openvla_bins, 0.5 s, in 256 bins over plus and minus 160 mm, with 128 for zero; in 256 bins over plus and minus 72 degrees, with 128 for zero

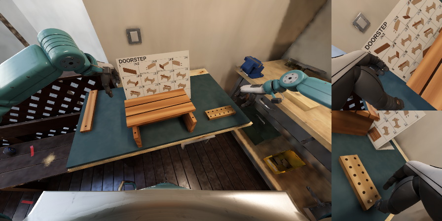R 412 -46 617, 0 62 78, -64 -60 47, 17, tips 15 24 124, 16 68 125, 6 44 74. L -225 -101 480, 0 62 78, -2 78 -62, 72, tips 15 -3 124, 21 -90 125, 4 -90 125. Base. Head 0 52. Camera 581, 0 -62 -78

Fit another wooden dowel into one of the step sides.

132 150 155 128 128 128 7 128 132 127 128 125 127 128 128 128 50 114 113 128 130 130 190 128 128 128 128 128 128 128 128 128 128 128 128 128 128
